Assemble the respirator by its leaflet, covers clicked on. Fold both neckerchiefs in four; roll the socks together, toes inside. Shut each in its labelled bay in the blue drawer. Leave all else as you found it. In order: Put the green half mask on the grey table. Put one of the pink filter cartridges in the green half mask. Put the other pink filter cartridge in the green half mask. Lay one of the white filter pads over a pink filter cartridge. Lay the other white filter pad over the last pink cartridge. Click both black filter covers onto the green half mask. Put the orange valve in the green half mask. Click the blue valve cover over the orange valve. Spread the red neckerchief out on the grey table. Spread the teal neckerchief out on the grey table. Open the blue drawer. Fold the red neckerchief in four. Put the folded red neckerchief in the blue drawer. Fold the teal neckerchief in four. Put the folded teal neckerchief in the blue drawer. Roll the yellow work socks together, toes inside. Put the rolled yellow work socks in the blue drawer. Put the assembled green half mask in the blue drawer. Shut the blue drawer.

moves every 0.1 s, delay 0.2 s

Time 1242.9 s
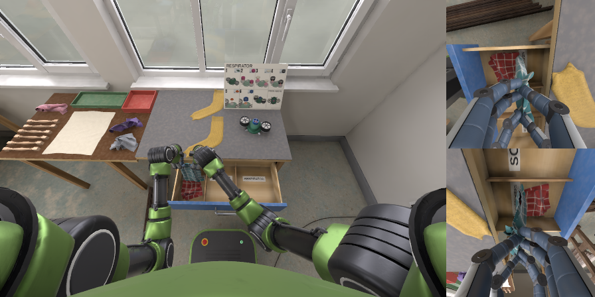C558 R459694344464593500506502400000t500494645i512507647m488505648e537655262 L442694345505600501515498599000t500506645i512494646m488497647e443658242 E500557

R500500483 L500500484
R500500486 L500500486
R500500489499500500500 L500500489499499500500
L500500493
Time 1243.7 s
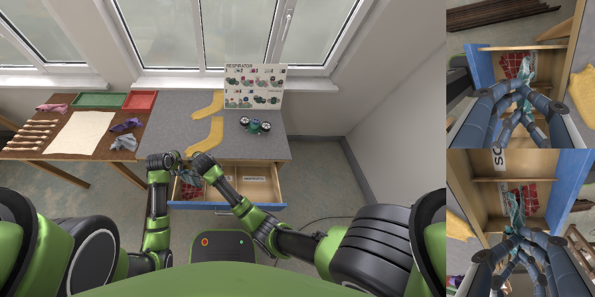C558 R458694337465593497506500400000t500494645i512507647m488505648e539656259 L442694337505600499514500599000t500506645i512494646m488497647e444658237 E500557

hold
R501496500 L501496500
R501492501 L501492501
R501488503501500501500 L501488503501501500500
R501485504 L500485504
R501483504502500501500 L500483505502501500500
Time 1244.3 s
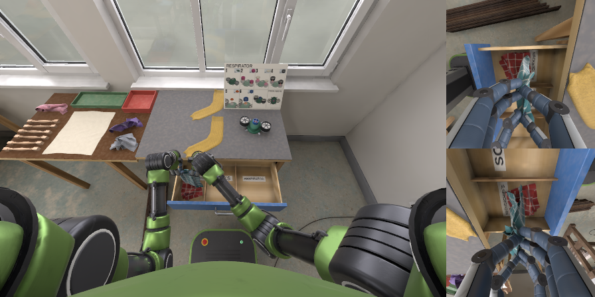C558 R458692337464593498506500400000t500494645i512507647m488505648e538656260 L442692338505600499514500599000t500506645i512494646m488497647e444658237 E500557

R500482505 L500482505
R501485509 L501485509
R501488513501500500500 L501489512501500500500
R501492516 L502491516
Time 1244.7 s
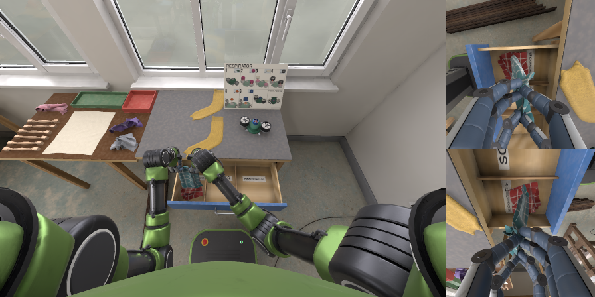C558 R458687339464593499506501400000t500494645i512507647m488505648e537656261 L442687340505600501515498599000t500506645i512494646m488497647e443658240 E500557

R501493516502500500500 L502493517501500500500
R501493517 L502493517
R502494517 L501494517501500500500
R502497517501500500500 L501496517502500500500
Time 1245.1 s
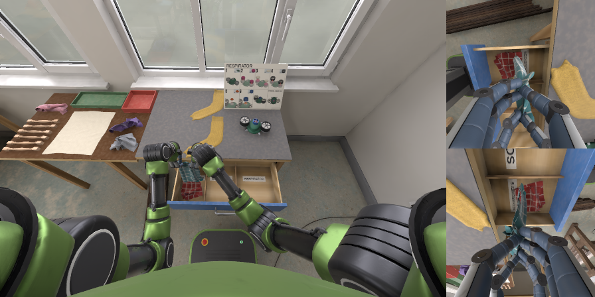C558 R459684345464593500506503400000t500494645i512507647m488505648e535654264 L442685346505600502515498599000t500506645i512494646m488497647e443658246 E500557

R501499518 L502499518
R501501518501500500500 L502501518
R501501518 L502502518501500500500
R502501518 L502501518
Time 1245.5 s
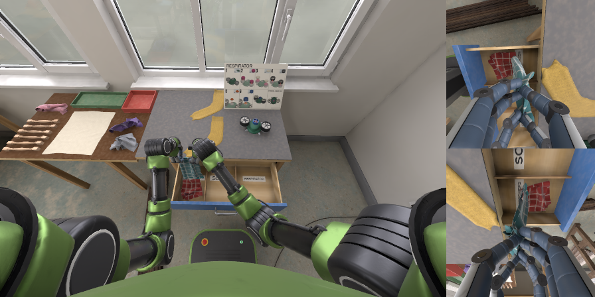C558 R459684351464593501506504400000t500494645i512507647m488505648e534653268 L442684352505600503515496599000t500506645i512494646m488497647e443658252 E500557

R502501517501500500500 L502501518501500500500
R502503517 L502502517
R501504516502500500500 L501504516501500500500
R501507513 L501507512
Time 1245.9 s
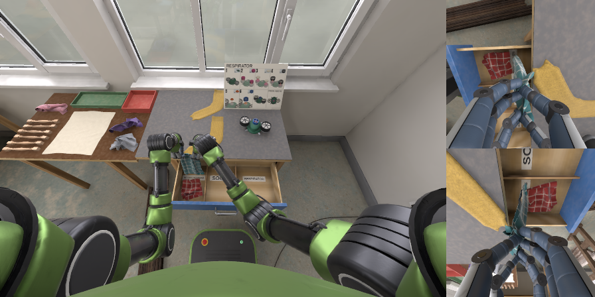C558 R459685358464593502506504400000t500494645i512507647m488505648e532652272 L443685358506600504515496599000t500506645i512494646m488497647e442657257 E500557

R501509509 L501509509
R501508506 L501509506
R501507504 L501507504
R501504503 L501504502
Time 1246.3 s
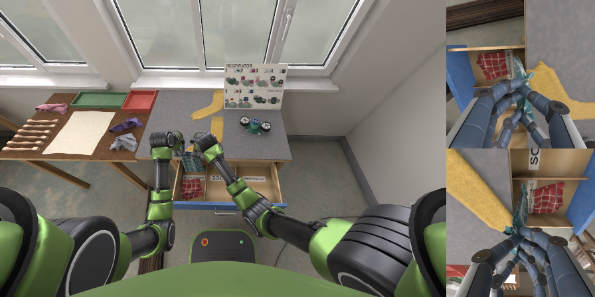C558 R459688361464593503506505400000t500494645i512507647m488505648e531651274 L443688362506600504515495599000t500506645i512494646m488497647e442657260 E500557

hold
hold
hold
hold
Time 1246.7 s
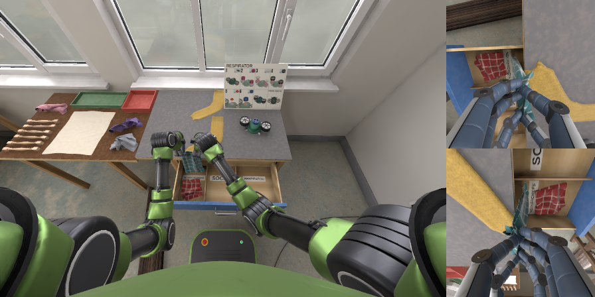C558 R459689363464593503506506400000t500494645i512507647m488505648e531651274 L443689363506600504515495599000t500506645i512494646m488497647e442657260 E500557

hold
hold
hold
hold
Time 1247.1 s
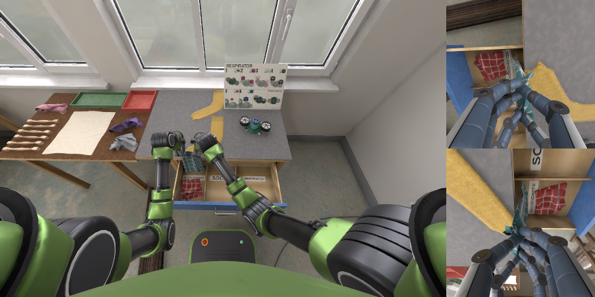C558 R459689363464593503506506400000t500494645i512507647m488505648e531651274 L443689363506600504515495599000t500506645i512494646m488497647e442657260 E500557

hold
R501502498 L500502499
R501505496 L500505498
R500507493 L500508494501499500500
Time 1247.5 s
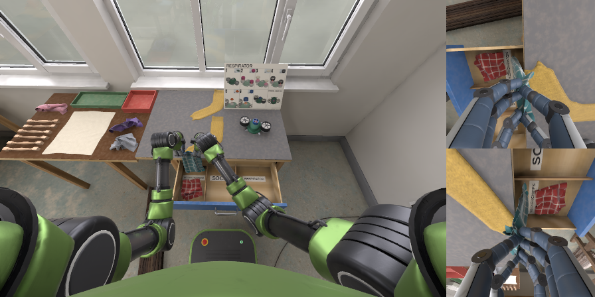C558 R459690362464593503506506400000t500494645i512507647m488505648e531651274 L443689363506600504515495599000t500506645i512494646m488497647e442657260 E500557

R500507489 L500508490
R500506486 L500507486
R500505484 L499505484
R500507483499500500500 L500506483
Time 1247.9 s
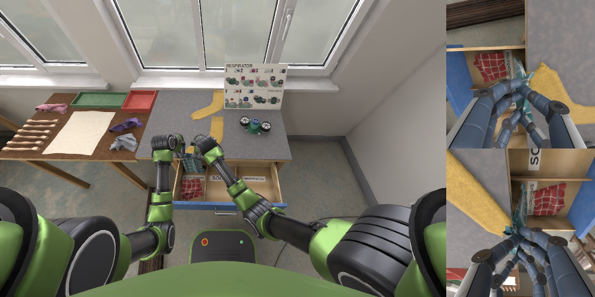C558 R459692359464593503506506400000t500494645i512507647m488505648e532652272 L443692360506600505514494599000t500506645i512494646m488497647e442658256 E500557

R500508483 L500507483499500500500
R500508484 L500509484
R500509485499500500500 L500509485498500500500
R500509485498500500500 L500509485
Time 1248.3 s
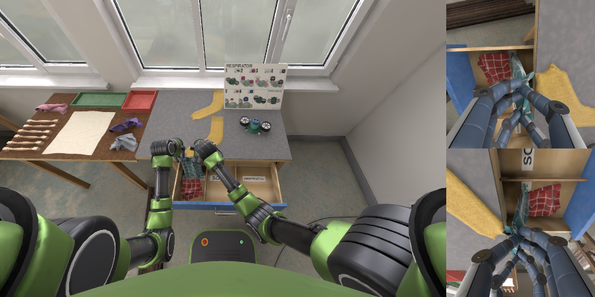C558 R459695354464593502506505400000t500494645i512507647m488505648e534653268 L442695355506600504514495599000t500506645i512494646m488497647e443658251 E500557

R500509485 L500509485
R500509484 L500509484499500500500
R500509484499500500500 L500509484
R500507485 L500508485499500500500
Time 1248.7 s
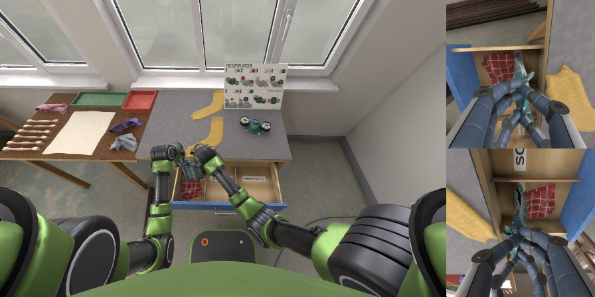C558 R459698349464593501506503400000t500494645i512507647m488505648e535654265 L442698350506600503514496599000t500506645i512494646m488497647e443658246 E500557

R500506487499500500500 L500507487
R500505489 L500505489499500501500
R500504491 L500503491
hold
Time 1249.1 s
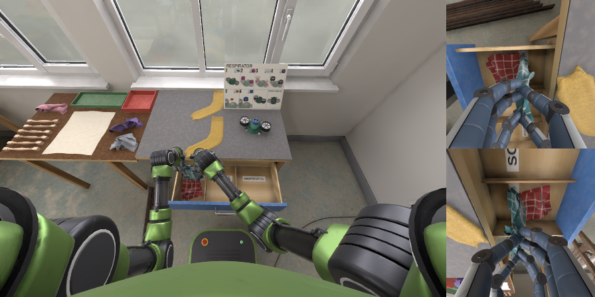C558 R459700345464593500506502400000t500494645i512507647m488505648e537655263 L442701346506600502514497599000t500506645i512494646m488497647e443659242 E500557

L500501497
hold
R501500499
hold
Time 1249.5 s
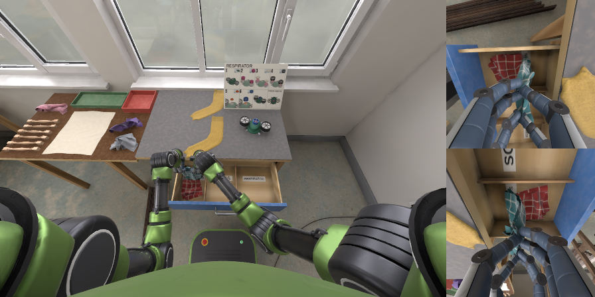C558 R458701344464593500506502400000t500494645i512507647m488505648e537655262 L442701345505600501515498599000t500506645i512494646m488497647e443658241 E500557

L501499499
R501499497 L501499497
R500499494499500500500 L501499494
R500499490 L500499490499500500500
R500500487 L500499487
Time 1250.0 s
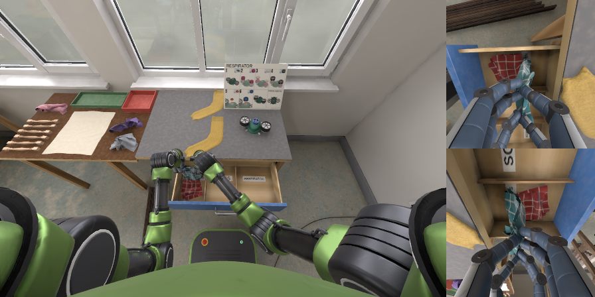C558 R459701343464593499506502400000t500494645i512507647m488505648e537655262 L442701344505600501515498599000t500506645i512494646m488497647e443658241 E500557

R500500484499500500500 L500499484498500500500
R500500483 L500499482
R500500482498500500500 L500499481498500500500
R500500482498500500500 L500500481498500500500
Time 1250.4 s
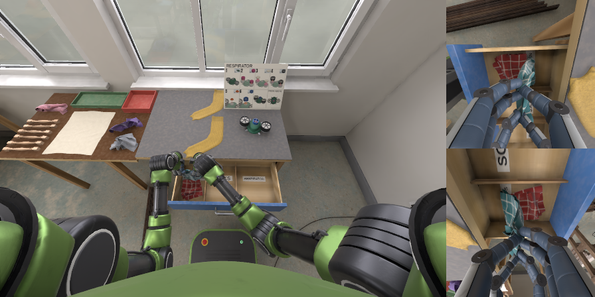C558 R458701338464593498506500400000t500494645i512507647m488505648e539656259 L442701339505600500515499599000t500506645i512494646m488497647e444658237 E500557

R500501482497500500500 L500501482498500500500
R499501483 L500501484498500500500
R499501486498500500500 L500501486498500500500
R500500489 L500500489498500500500
